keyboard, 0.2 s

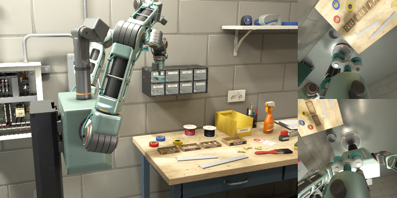R -22 111 1399, 0 100 0, 32 0 -95, 40. L 56 293 1713, 0 100 1, 78 0 -63, 40. Camera 1641, 0 23 97, 100 0 0

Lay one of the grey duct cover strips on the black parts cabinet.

L> d30 f35 s13 q8
